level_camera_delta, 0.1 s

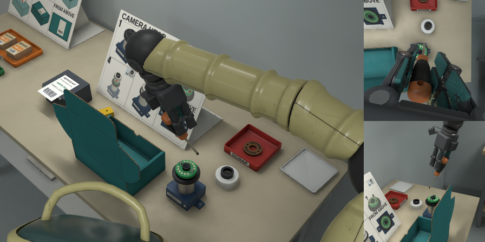R 2 737 759, 29 95 15, 48 0 -88, 32. Camera 1832, 0 70 72, 100 -1 0

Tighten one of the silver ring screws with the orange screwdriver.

R474493520487501523491
